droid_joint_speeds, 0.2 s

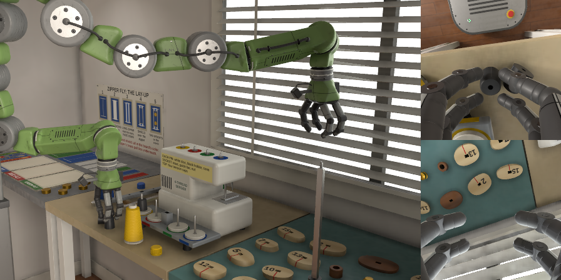R joints 32 63 19 21 143 120 38, 642 -528 332, 10 0 -99, 34 94 4, 54, tips 18 -35 135, 18 35 134, -18 35 135, -18 -35 135. L joints -46 -19 20 96 140 119 86, 284 -12 41, 0 0 -100, 16 99 0, 17, tips 19 16 146, 18 -17 147, -18 -17 146, -18 17 146. Torso joints 835. Base. Camera -482 -1276 606, 67 71 -22, 73 -69 1

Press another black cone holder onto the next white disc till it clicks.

[0.00, -0.01, 0.01, 0.00, 0.00, 0.00, 0.00, 0.57, 0.000, 0.000, 0.000, 0.000, 0.000, 0.000, 0.000, 0.000, 0.000, 0.000, 0.000, 0.000, 0.00, 0.04, -0.08, -0.07, 0.09, -0.16, 0.09, 0.86, 0.000, 0.000, 0.000, 0.000, 0.000, 0.000, 0.000, 0.000, 0.000, 0.000, 0.000, 0.000, 0.000, 0.000, 0.000, 0.00]
